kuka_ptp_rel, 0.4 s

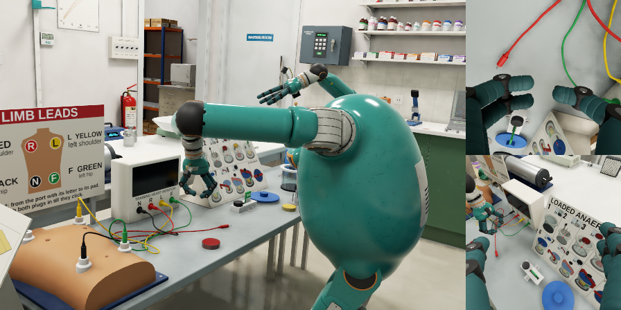R joints 16 87 37 139 -83 62 -66, 389 -236 418, 70 51 -50, 59 -81 0, 126, tips 0 -75 146, 12 74 147, -12 74 147. L joints 93 58 -86 101 99 -65 -113, 463 119 106, -4 -21 -98, 99 11 -6, 19, tips 0 18 130, 12 -18 130, -12 -18 130. Torso joints 468. Base. Camera -239 1319 558, 43 -88 -21, -89 -45 6

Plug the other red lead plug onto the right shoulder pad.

R: PTP_REL {A1 -0.05, A2 -0.01, A3 -0.13, A4 0.00, A5 -0.06, A6 -0.07, A7 -0.03}
L: PTP_REL {A1 -1.29, A2 -1.06, A3 -1.01, A4 3.91, A5 -0.05, A6 -0.33, A7 -12.10}
